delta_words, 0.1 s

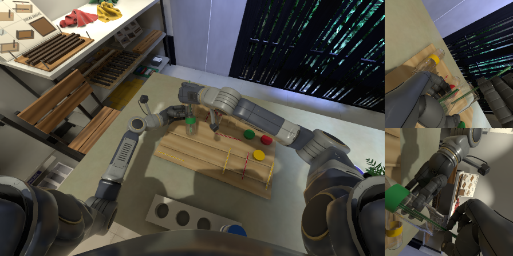R -13 452 466, 0 53 85, -100 2 -2, 0, tips 18 36 107, 19 53 108, 6 45 63, -10 43 56, -22 42 51. L -13 523 422, 100 2 4, 4 -50 -87, 41, tips 15 -18 124, 21 -74 125, 4 -74 126, -13 -75 122, -28 -71 109. Base. Head 0 57. Camera 670, 0 84 54, 100 0 0

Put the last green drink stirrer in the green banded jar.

R right 0t501503502i500501505m500499505r500500500l501500501 L right 0 close 15t501461486i500520495m501512497r501506499l500501500 B500500500 E500499
